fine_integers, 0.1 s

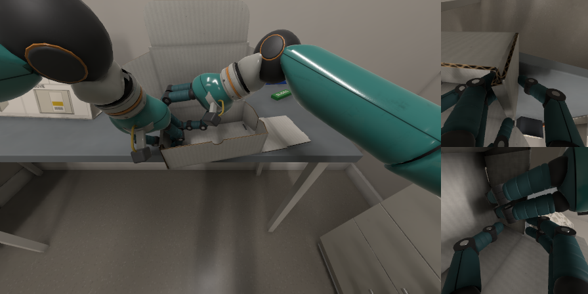R 478 106 824, 12 82 -55, -13 57 81, 37, tips 0 -27 146, 12 27 146, -12 26 147. L 444 124 784, 42 -6 -90, -14 98 -13, 6, tips 0 13 145, 12 -11 147, -12 -10 146. Base. Head 0 45. Camera 189 0 1019, 71 0 -71, 0 -100 0
47802,10578,82416,-930,26278,13849,3673,0,-2744,14550,1152,2657,14628,-1151,2622,14664,44374,12357,78356,-2272,26982,-1328,636,0,1313,14480,1152,-1082,14674,-1151,-984,14589,0,0,0,-7,7831

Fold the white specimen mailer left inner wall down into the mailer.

47802,10478,81417,-926,26270,13861,3704,0,-2811,14503,1151,2684,14635,-1152,2686,14620,44388,12365,78274,-2268,26983,-1318,0,0,1029,14378,1151,-903,14637,-1151,-630,14468,6,-14,-3,-12,7825
